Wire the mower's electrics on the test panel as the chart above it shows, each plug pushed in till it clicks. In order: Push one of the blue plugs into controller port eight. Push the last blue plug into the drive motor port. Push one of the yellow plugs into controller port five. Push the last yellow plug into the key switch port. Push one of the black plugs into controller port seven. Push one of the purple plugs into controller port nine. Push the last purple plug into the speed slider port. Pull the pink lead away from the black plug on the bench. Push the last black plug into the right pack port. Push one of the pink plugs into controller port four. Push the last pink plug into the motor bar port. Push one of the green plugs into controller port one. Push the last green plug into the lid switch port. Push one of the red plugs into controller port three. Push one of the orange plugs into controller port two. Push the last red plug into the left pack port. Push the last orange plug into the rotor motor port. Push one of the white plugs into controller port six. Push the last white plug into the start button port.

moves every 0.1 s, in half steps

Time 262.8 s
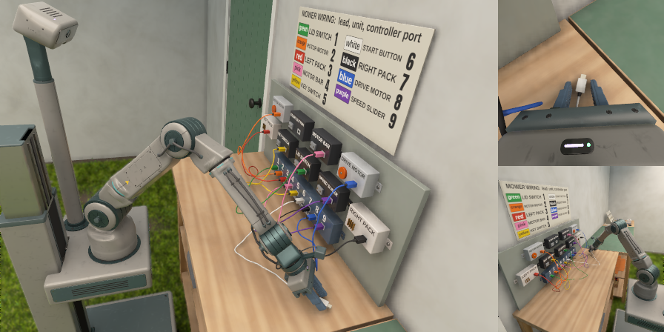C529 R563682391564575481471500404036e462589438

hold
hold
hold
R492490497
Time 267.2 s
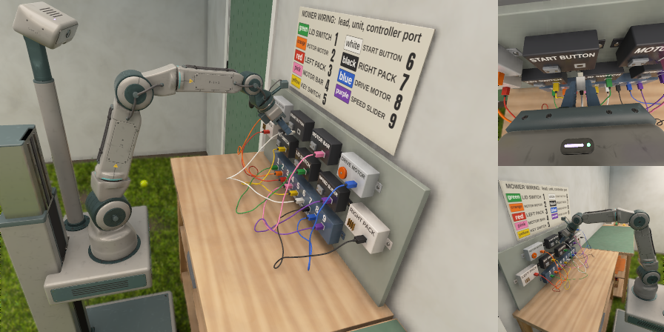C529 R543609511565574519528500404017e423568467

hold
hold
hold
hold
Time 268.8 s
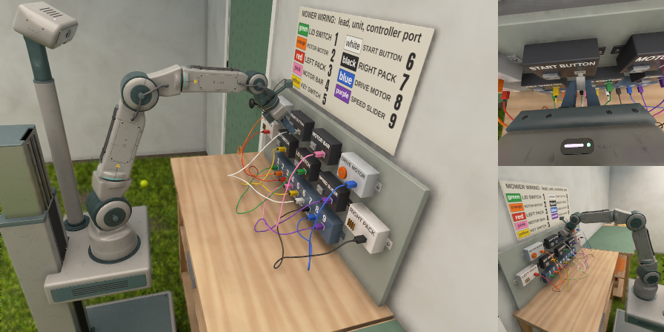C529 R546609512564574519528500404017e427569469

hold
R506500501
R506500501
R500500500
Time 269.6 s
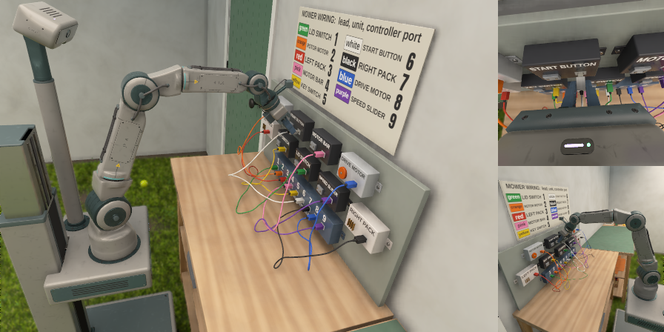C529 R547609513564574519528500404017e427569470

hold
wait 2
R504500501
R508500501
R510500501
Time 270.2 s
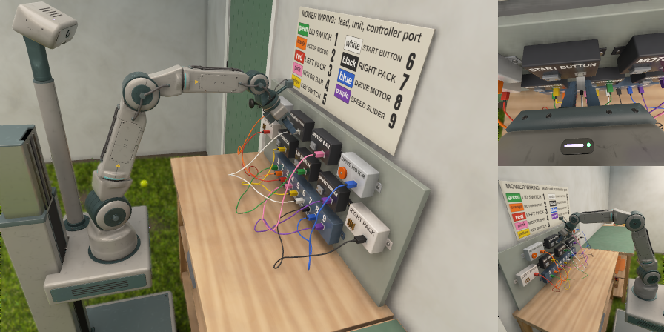C529 R547609513564574519528500404017e427569470

R514500504
R514500504
R516500504
R518500505
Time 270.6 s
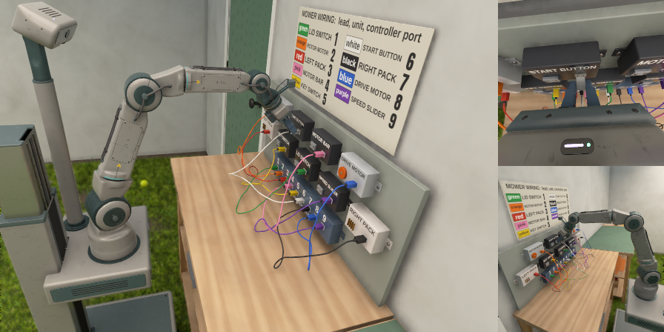C529 R548609513563575518528500404017e429570471

R520500505
R518500505
R518500505
hold
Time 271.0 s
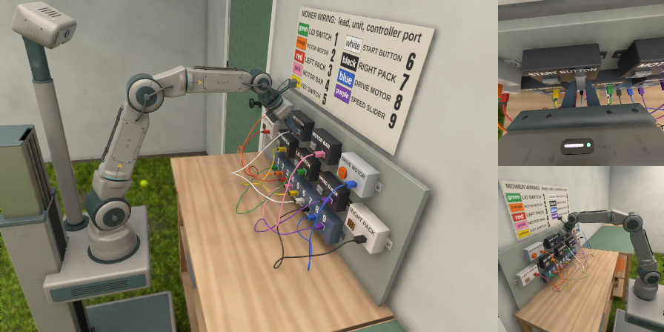C529 R549609513563576518528500404017e430571472

hold
R504504501500500500500
hold
hold
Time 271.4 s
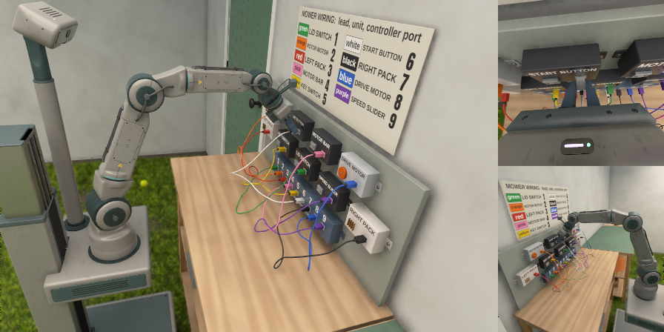C529 R549609513563576518528500404017e430571471

hold
R502500500
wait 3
R500500500
hold
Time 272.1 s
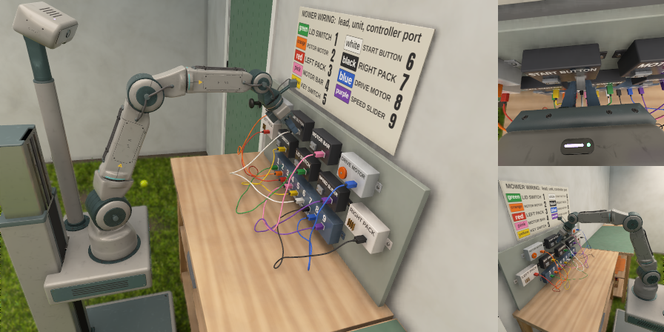C529 R549609513563576518528500404017e430571471

hold
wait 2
R500500500500500500533
hold
hold
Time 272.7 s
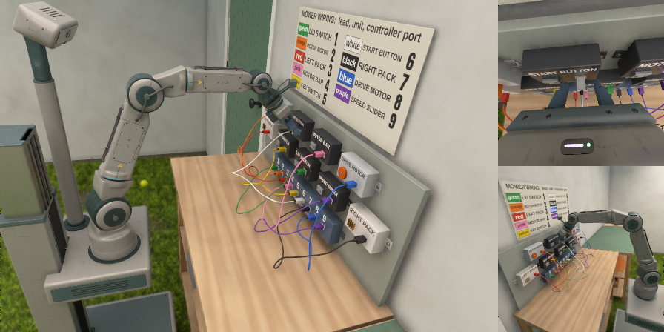C529 R549609513563576518528500404050e430570471

hold
R492494497501500496500
R477482491
R447474476503500496500
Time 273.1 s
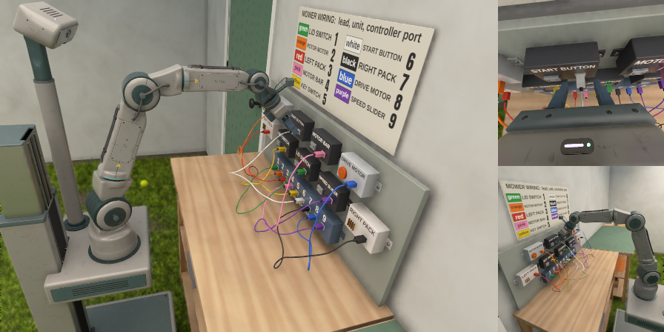C529 R546606512564574519528500404050e427569470

R413476459502498498500
R394484438500496498500
R390492424500494498500
R399504413501492496500
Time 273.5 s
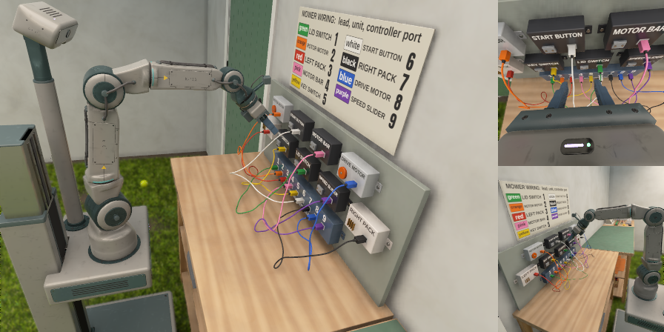C529 R525604499565572521531500405050e408564455

R409510402503490496500
R421512392503490496500
R434514385500490498500
R444518381500490498500
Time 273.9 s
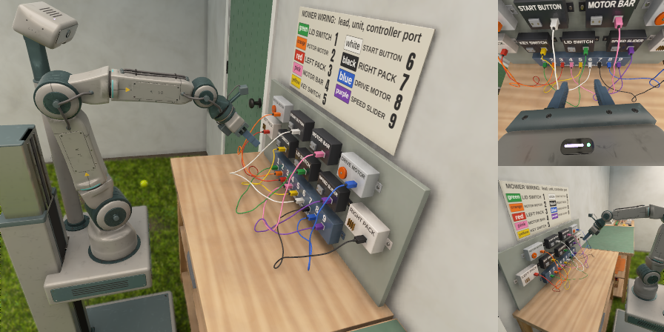C529 R511606480566570526537500407050e388565438

R455520376503490496500e441526421
R466520372503490496500e453530419
R478522370501490496500e467532423
R488524371501492496500e480530426
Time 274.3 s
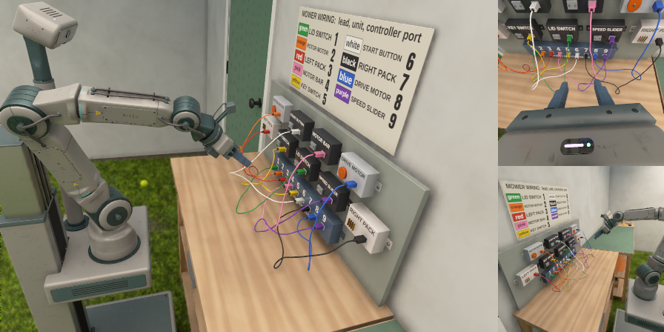C529 R503610454566567532544500410050e378571422

R498526370503492496500e492530428
R510530374503492496500e508532426
R525536380503490496500
R532540404500492498500
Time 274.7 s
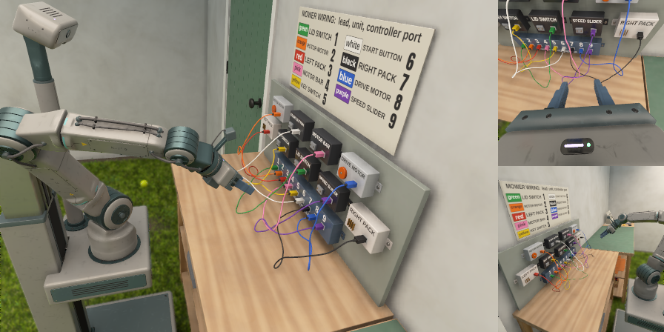C529 R506618425566565539551501414050e379578406

R535540436500496498500
R528532472
hold
R502502498498500500500
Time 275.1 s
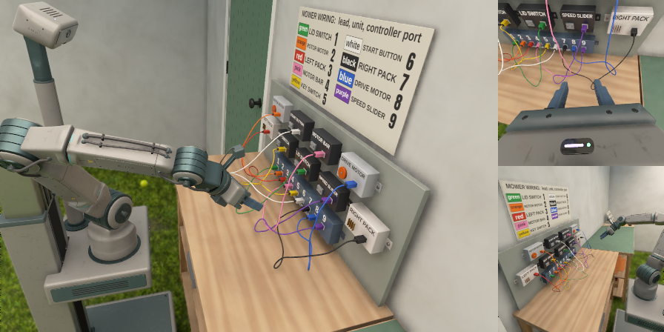C529 R511623419566564540552501414050e384581399

hold
R500500500500500500500
hold
hold
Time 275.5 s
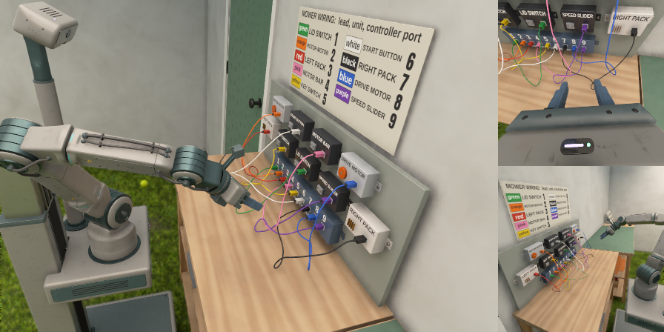C529 R511623419565564540552500415050e384581399

hold
hold
hold
hold
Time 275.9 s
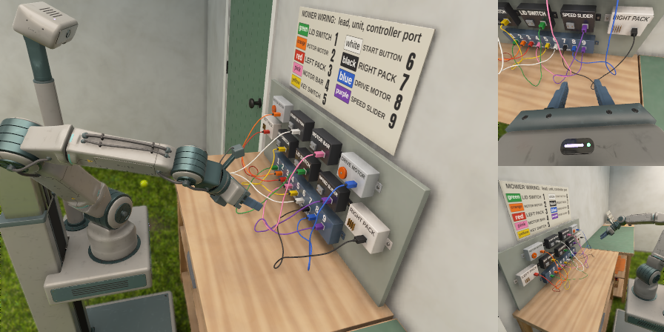C529 R511623419565564540552500415050e384581399

done
